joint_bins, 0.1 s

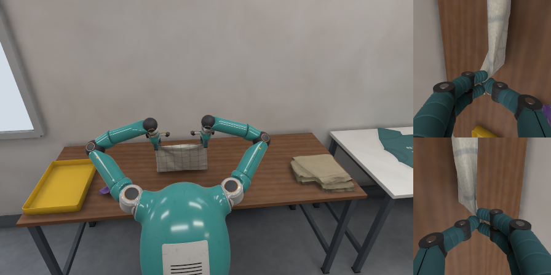R joints 141 73 -59 120 96 -101 77, 483 -138 1046, 53 5 -85, 85 4 53, 0, tips 0 -12 144, 12 0 146, -12 0 146. L joints 142 72 -59 120 -84 101 -102, 482 128 1049, 54 -5 -84, -84 4 -54, 0, tips 0 10 145, 12 -1 146, -12 -3 147. Torso joints 295. Base. Camera -826 -10 1877, 85 -9 -52, -11 -99 0

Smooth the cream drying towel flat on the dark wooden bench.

133 129 130 127 126 128 124 0 128 128 128 128 128 128 128 128 128 131 129 132 127 126 128 123 0 128 128 128 128 128 128 128 128 128 128 128 128 128
